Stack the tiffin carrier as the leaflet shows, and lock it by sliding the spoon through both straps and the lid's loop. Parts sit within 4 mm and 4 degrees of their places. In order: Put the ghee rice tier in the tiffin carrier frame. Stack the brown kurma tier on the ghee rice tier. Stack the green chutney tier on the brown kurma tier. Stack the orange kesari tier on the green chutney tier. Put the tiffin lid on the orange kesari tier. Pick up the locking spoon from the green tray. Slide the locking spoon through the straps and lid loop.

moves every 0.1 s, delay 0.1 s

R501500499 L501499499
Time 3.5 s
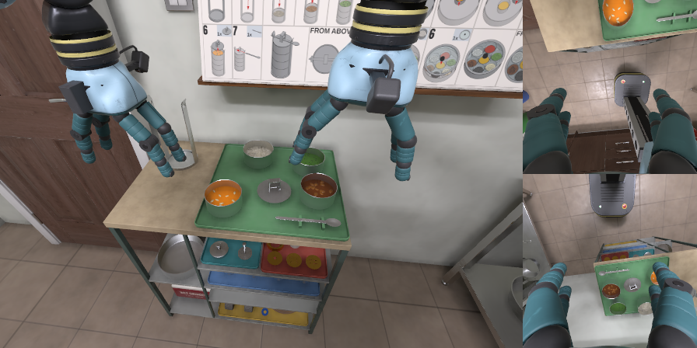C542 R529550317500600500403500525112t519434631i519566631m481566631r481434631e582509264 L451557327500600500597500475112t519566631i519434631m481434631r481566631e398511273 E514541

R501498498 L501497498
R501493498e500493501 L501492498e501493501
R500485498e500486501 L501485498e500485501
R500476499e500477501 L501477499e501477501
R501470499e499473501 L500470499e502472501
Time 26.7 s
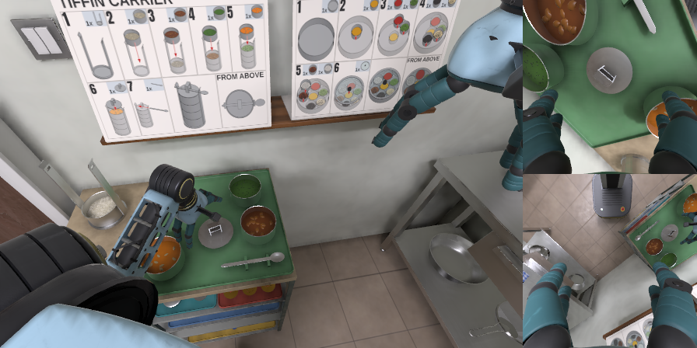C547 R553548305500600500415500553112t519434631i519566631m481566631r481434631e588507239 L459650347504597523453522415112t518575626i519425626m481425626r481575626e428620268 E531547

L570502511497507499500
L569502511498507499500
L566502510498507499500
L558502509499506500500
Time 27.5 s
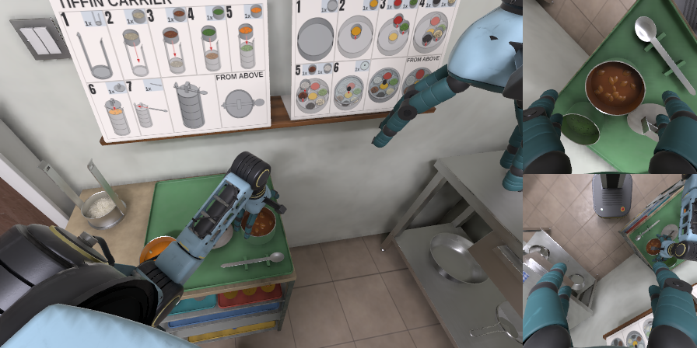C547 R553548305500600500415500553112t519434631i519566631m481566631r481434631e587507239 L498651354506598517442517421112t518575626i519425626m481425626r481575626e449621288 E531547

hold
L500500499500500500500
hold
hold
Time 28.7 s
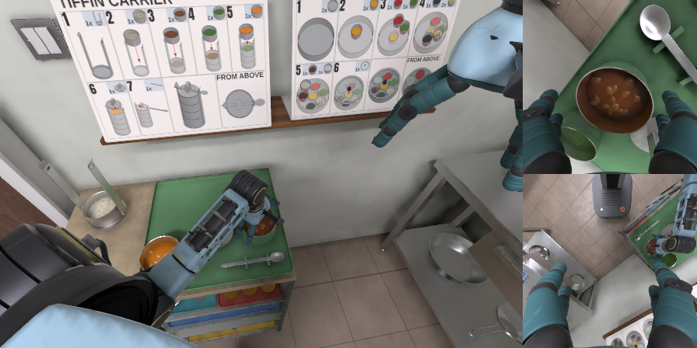C547 R553548305500600500415500553112t519434631i519566631m481566631r481434631e588507239 L498663354509597523441524423112t518575626i519425626m481425626r481575626e445622282 E531547

L500512498
hold
hold
Lt500494504i500505503m500506504r500496503
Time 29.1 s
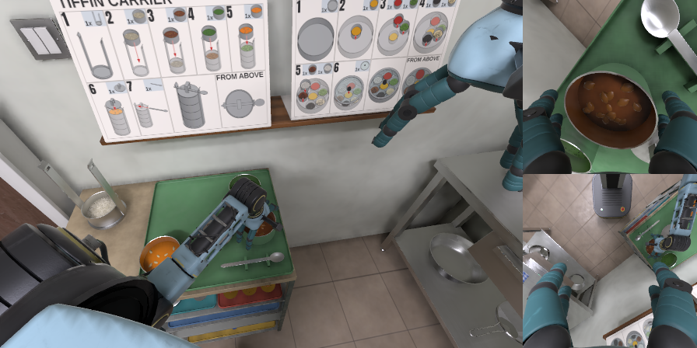C547 R553548305500600500415500553112t519434631i519566631m481566631r481434631e588507239 L498668353510597524441525423112t518575626i519425626m481425626r481575626e445622281 E531547

Lt500488505i500511505m500512505r500490505
Lt500488505m500512505r500489505
Lt500488502i500510503m500512503r500489503
Li500509502m500504502r500491502
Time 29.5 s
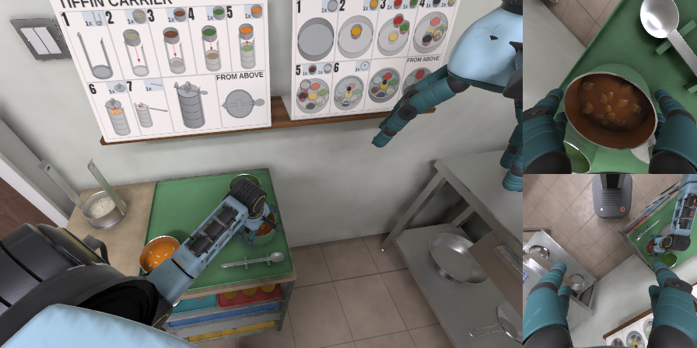C547 R553548305500600500415500553112t519434631i519566631m481566631r481434631e588507239 L498668353510597524441525423112t518566630i519433629m481433630r481568629e445622281 E531547

Lt500498500i500503501m500502501r500493501
Lt500496502i500507503m500508503r500494502
Lt500488503i500518504m500520504r500485504
Lt500481504i500530505m500531505r500474505
Lt500479503i500532504m500533504r500470504
L498499498
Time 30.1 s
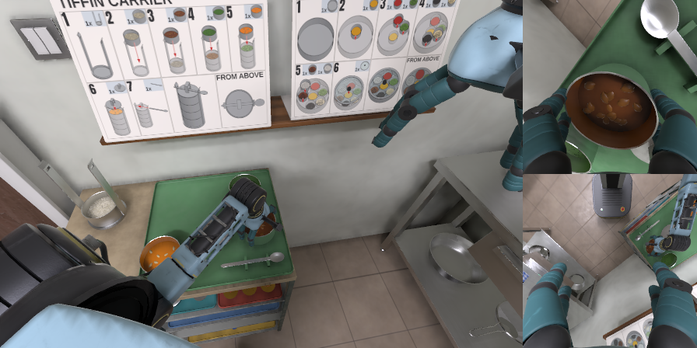C547 R553548305500600500415500553112t519434631i519566631m481566631r481434631e588507239 L498668353510597524441525423107t519561631i519438631m481437631r481561631e445622281 E531547

L492493494i500530504
L485485489
L478474486
L473467486
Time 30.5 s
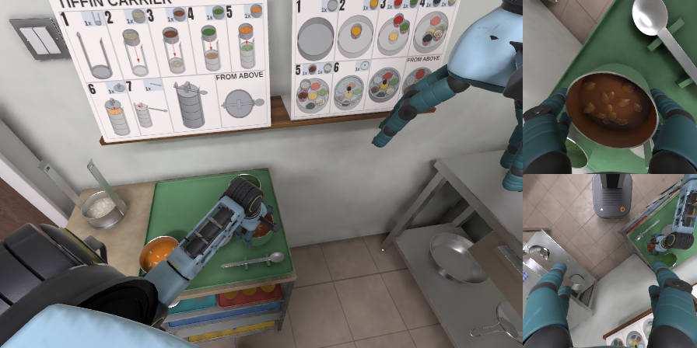C547 R553548305500600500415500553112t519434631i519566631m481566631r481434631e588507238 L495665351510597524441525423106t519560631i519439631m481438631r481561631e443622279 E531547

L467462486
L463461487500499500500
L456465489500498501500
L449472491500496501500
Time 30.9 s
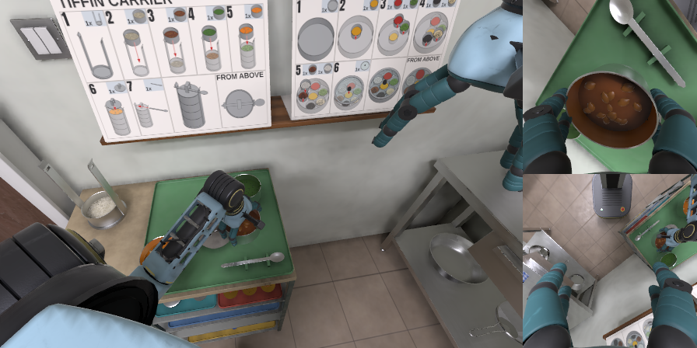C547 R553548305500600500415500553112t519434631i519566631m481566631r481434631e588507239 L484654347510597524442525423106t519560631i519439631m481438631r481561631e435622275 E531547

L440482492500495501500e475492478
L435491493500494501500
L431496494500493501500
L430498495500492501500
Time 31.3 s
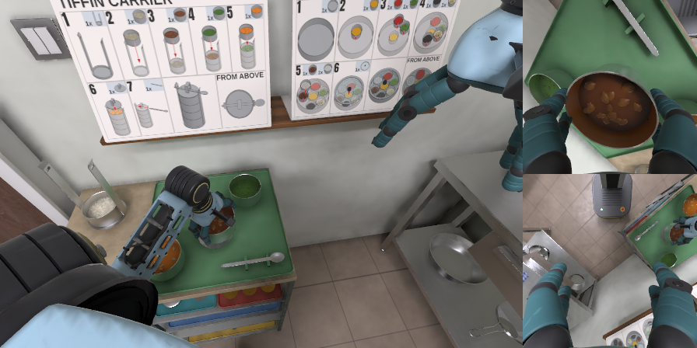C547 R553548305500600500415500553112t519434631i519566631m481566631r481434631e588507239 L465649345509597524446525420106t519560631i519439631m481438631r481561631e427619268 E531547

L430499495500492501500
L430499495500492501500
L430500495500492501500
L430500495501492501500
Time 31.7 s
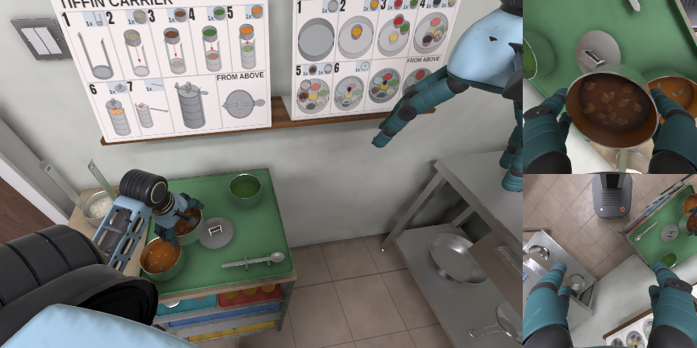C547 R553548305500600500415500553112t519434631i519566631m481566631r481434631e588507239 L442649344507597525453525415106t519560631i519439631m481438631r481561631e420616260 E531547

L430500495501492501500
L430500495500492501500
L430500495500492501500
L431500496500492501500
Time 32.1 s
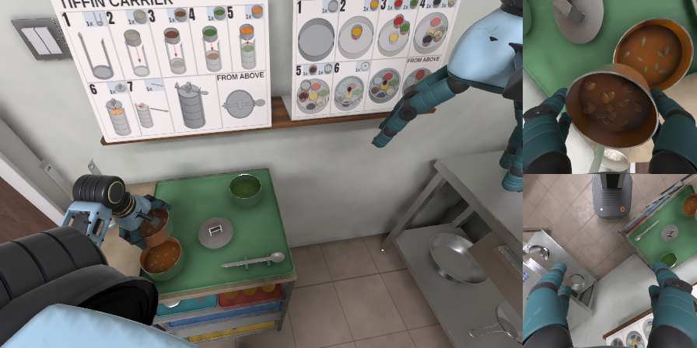C547 R553548305500600500415500553112t519434631i519566631m481566631r481434631e588507239 L419650343505597525461525412106t519560631i519439631m481438631r481561631e416612254 E531547

L431500496500492501500i501528504m501530504r501470504
L431500496500492501500
L431500496501492501500
L431501496501492501500
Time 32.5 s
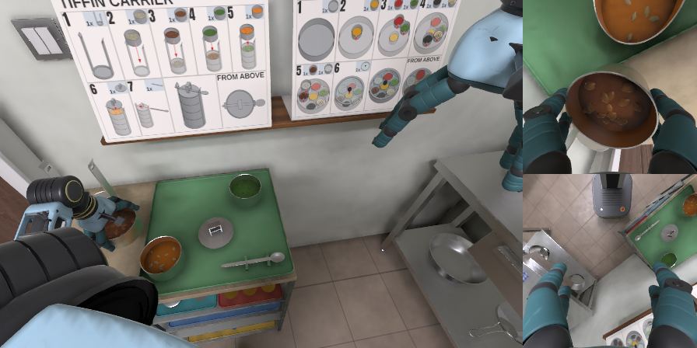C547 R553548305500600500415500553112t519434631i519566631m481566631r481434631e588507239 L397651342503597525469525408106t519560631i519439631m481438631r481561631e412609254 E531547

L433501497501492501500
L438500497500493501500
L450500497500494501500i501528504m501530504r501470504
L463499497500496502500i501528504m501530504r501470504
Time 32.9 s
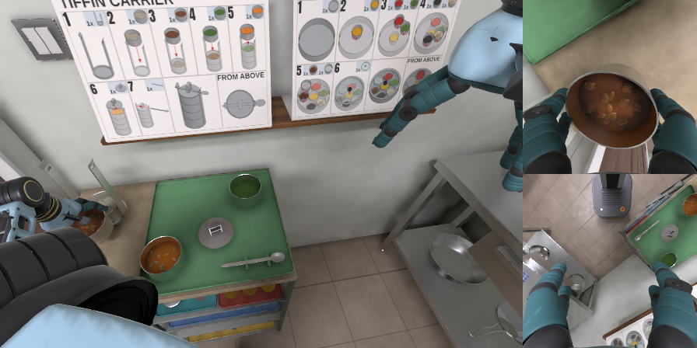C547 R553548305500600500415500553112t519434631i519566631m481566631r481434631e589507239 L375652342501597526476525406105t519560631i519439631m481438631r481561631e407606257 E531547

L479498498500497502500i501528504m501530504r501470504
L490498498t499479503i501528504m501530504r501470503
Li501528504m501530504r501470503
Li501528504m501530504r501470503
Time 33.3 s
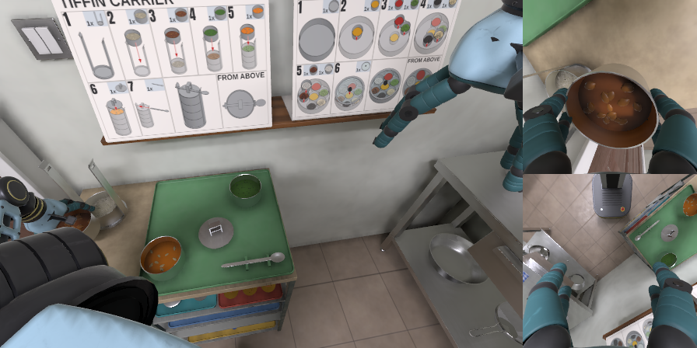C547 R553548305500600500415500553112t519434631i519566631m481566631r481434631e589507239 L368652342499597526479525405105t519560631i519439631m481438631r481561631e405604260 E531547

Li501528504m501530504r501470503
Li502528504m502530504r502470503
Li502528504m502530504r502470503
Li502528504m502530504r502470503
Li502528504m502530504r502470503
Lt498479503i502528504m502530504r502470503
Li502528504m502530504r502470503
Li502528504m502530504r502470503
L502498505i502528504m502530504r502470503
L504497515i502528504m502530504r502470503
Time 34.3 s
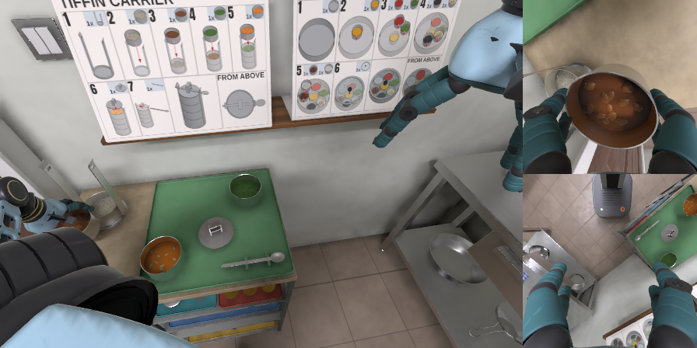C547 R553548305500600500415500553112t519434631i519566631m481566631r481434631e589507239 L367652342498597526479525405105t518560631i519439631m481438631r481561631e405604260 E531547

L506496527500500499500i502528504m502530504r502470503
L506496534i502528504m502530504r502470503
L505496537i502528504m502530504r502470503
L503497537500500500500i502528504m502530504r502470503
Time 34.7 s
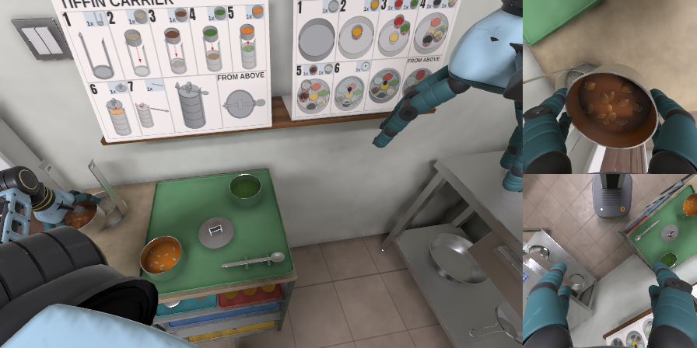C547 R553548305500600500415500553112t519434631i519566631m481566631r481434631e589507239 L369652350499597525479524405105t518560631i519439631m481438631r481561631e403604266 E531547

L501497536i502528504m502530504r502470503
L499497535i502528504m502530504r502470503
L498496532i502528504m502530504r502470503
L498496528i502528504m502530504r502470503
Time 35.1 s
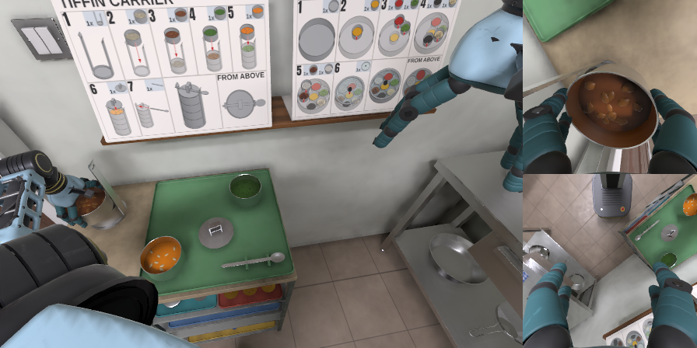C547 R553548305500600500415500553112t519434631i519566631m481566631r481434631e589507238 L369652363500597525479524405105t518560631i519439631m481438631r481561631e402601278 E531547

L499498521i502528504m502530504r502470503
L500502512i502528504m502530504r502470503
L501506505i502528504m502530504r502470503
L501509500i502528504m502530504r502470503
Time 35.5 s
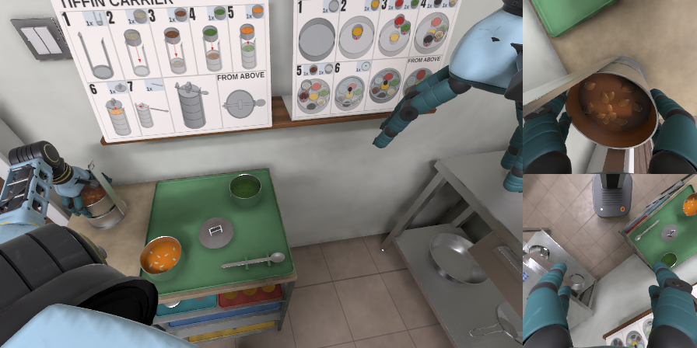C547 R553548305500600500415500553112t519434631i519566631m481566631r481434631e589507238 L369652370499597525479524405105t518560631i519439631m481438631r481561631e402598286 E531547

L501508499i502528504m502530504r502470503
L500505499i502527504m502530504r502470503
Li502527504m502530504r502470503
Li502527504m502530504r502470503
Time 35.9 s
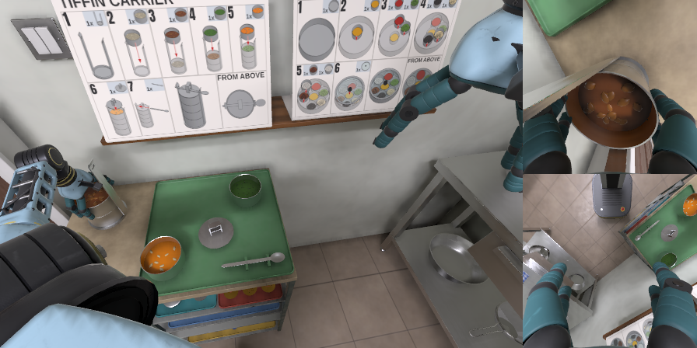C547 R553548305500600500415500553112t519434631i519566631m481566631r481434631e589507238 L369655370499597525479524405106t518560631i519439631m481438631r481561631e403598287 E531547

Li502527504m502530504r502470503
Li502528504m502530504r502470503
Lt499484503i502521504m502522504r502478504
Lt500495501i501507502m501507502r501493502
Lt500501500i500499500m500499500r500501500
Lt500503500i500497500m500497500r500503500
Lt500505500i500496499m500496499r500505499
Lt500509498i500492498m500493498r500509497
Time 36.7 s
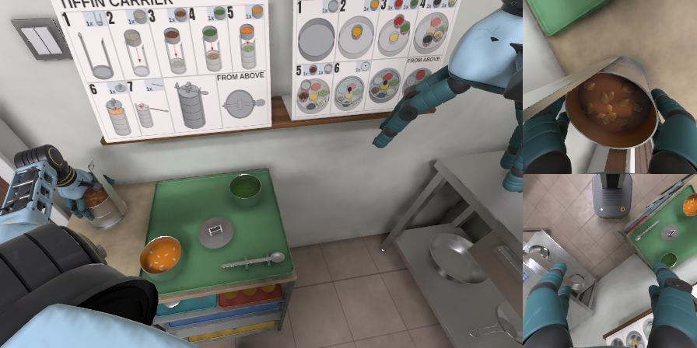C547 R553548305500600500415500553112t519434631i519566631m481566631r481434631e589507239 L369655370499597525479524405112t519563631i519435630m481434630r481564631e403598287 E531547

Lt500507498r500506498
Li500496499m500497499
L501498497501500500500i500500499
L501493490506500500500i500501500m500501500
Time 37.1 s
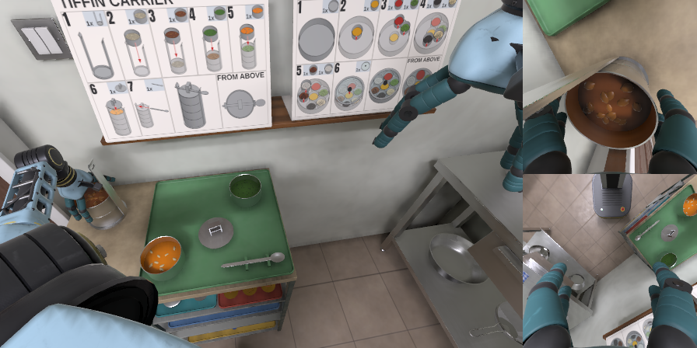C547 R553548305500600500415500553112t519434631i519566631m481566631r481434631e589507239 L369655370499597525479524405112t519570629i519429629m481429629r481570629e403598287 E531547

L501487479511500501500i500501500r500499500
L501486462514500501500
L502488447512500501500t500504497i500495497m500495497r500505497
L508492437505500500500
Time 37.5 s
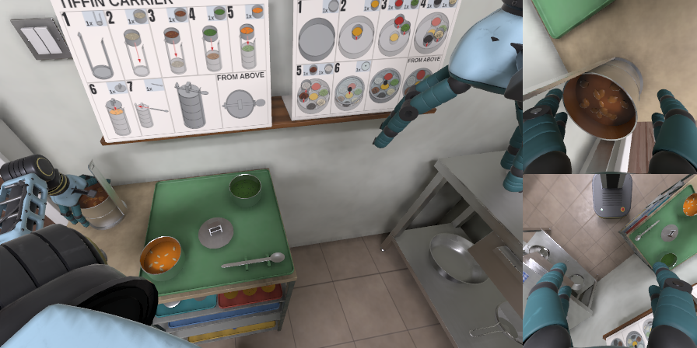C547 R553548305500600499415500553112t519434631i519566631m481566631r481434631e589507238 L369652363498593536479535409112t519571629i519430629m481430629r481570629e403602277 E531547

L517494438498500500500
L535496457495499500500t500502499i500498499
L552497481497499500500r500501499
L564497500500499499500
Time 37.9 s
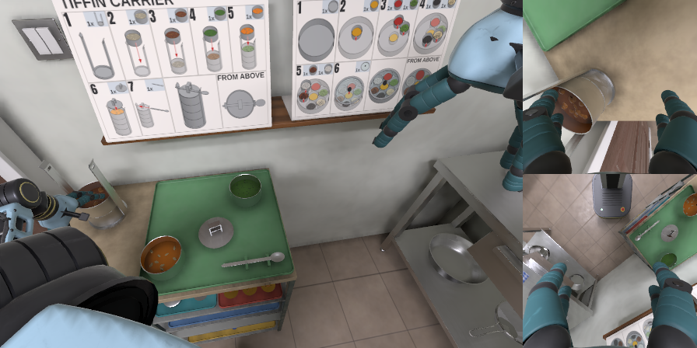C547 R553548305500600500415500553112t519434631i519566631m481566631r481434631e589507239 L376650346497593536479535408112t519575626i519425626m481425626r481575626e408607258 E531547

L570497510502499499500
L572496514503499499500
L572496515503499500500
L572496515503499499500
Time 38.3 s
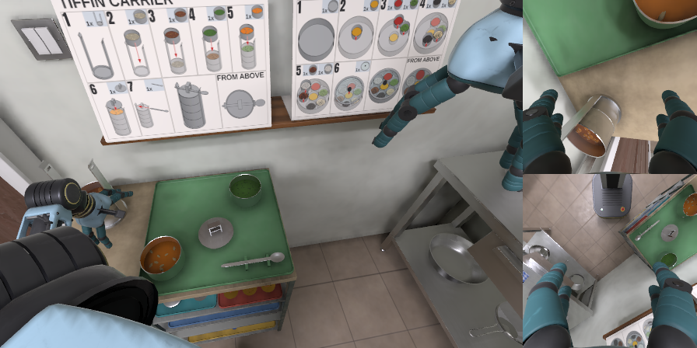C547 R553548305500600500415500553112t519434631i519566631m481566631r481434631e588507239 L397649349497593537481536409112t519575626i519425626m481425626r481575626e414611254 E531547

L571497516503499499500e522516511
L570497517503499499500
L570497518503499500500
L570497520504499500500
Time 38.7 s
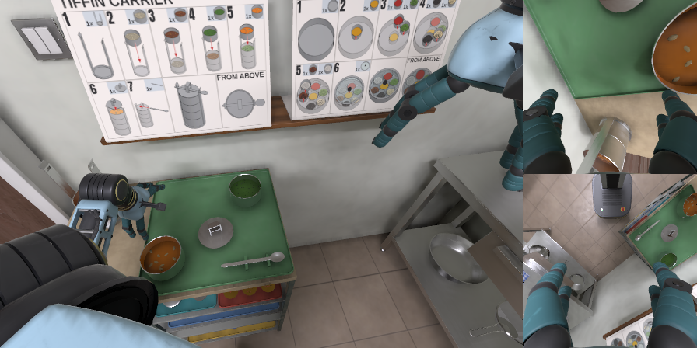C547 R553548305500600500415500553112t519434631i519566631m481566631r481434631e588507239 L421649355496592540482539410112t519575626i519425626m481425626r481575626e421616257 E531547

L569498521504499500500
L569499521504498500500
L568500522
L568500523503499500500
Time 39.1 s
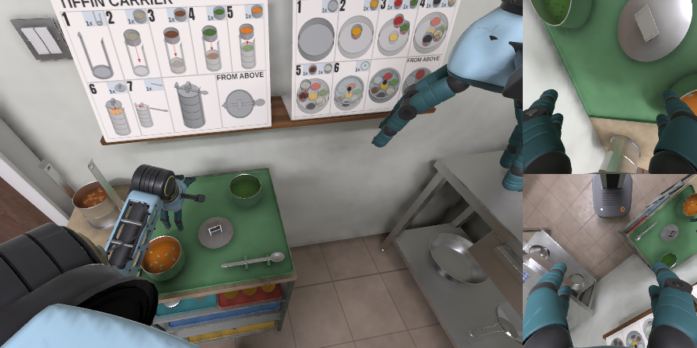C547 R553548305500600500415500553112t519434631i519566631m481566631r481434631e588507239 L443649362494590543484542411112t519575626i519425626m481425626r481575626e428620265 E531547

L568501524504499499500
L567501525504499499500
L567501524504499500500
L565500524503499500500
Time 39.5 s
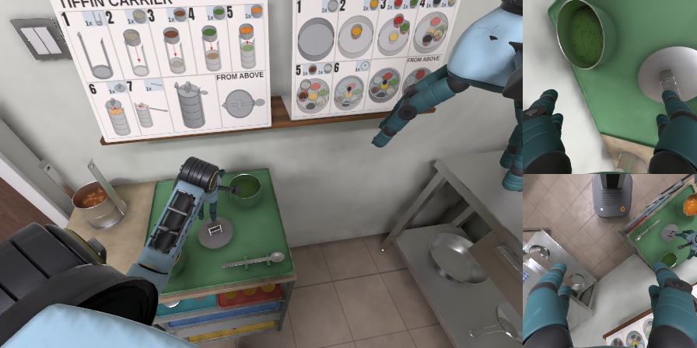C547 R553548305500600500415500553112t519434631i519566631m481566631r481434631e588507239 L465649370493588546485545412112t519575626i519425626m481425626r481575626e439622275 E531547

L561500522503499500500
L550500518
L537500513503500499500
L521500507
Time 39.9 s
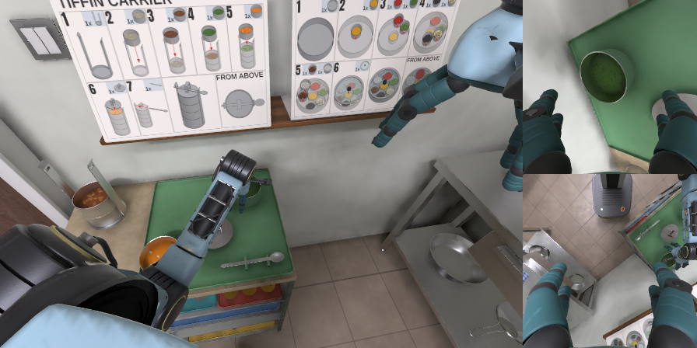C547 R553548305500600500415500553112t519434631i519566631m481566631r481434631e588507238 L484649377492587548487547413112t519575626i519425626m481425626r481575626e451622285 E531547

hold
hold
L500500499500500500500
hold
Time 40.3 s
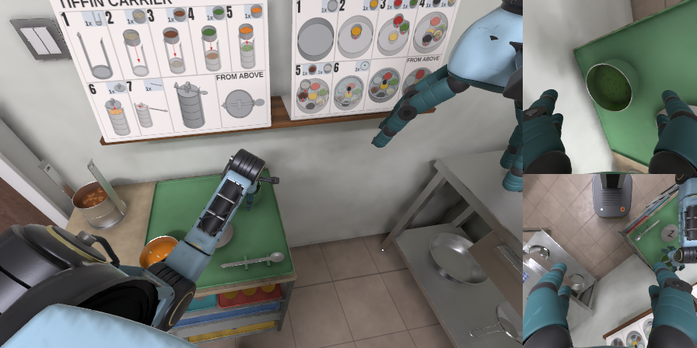C547 R553548305500600500415500553112t519434631i519566631m481566631r481434631e588507239 L488650379493586550487549414112t519575626i519425626m481425626r481575626e454621287 E531547

hold
L499509505497500500500
L497519512494500499500
L496527518491500498500
